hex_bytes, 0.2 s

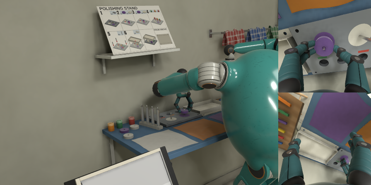R 561 377 1726, 0 100 -1, -39 -1 -92, 126, tips 0 -75 146, 12 74 147, -12 74 147. L 254 503 1697, 1 100 -1, -95 1 -31, 43, tips 0 31 145, 12 -31 147, -12 -29 146. Base. Camera 558, -2 21 98, 100 7 0

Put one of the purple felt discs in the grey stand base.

800800800800800800000800800800800800800800800800800802846800800800C6D800800800800800800800800800800800800
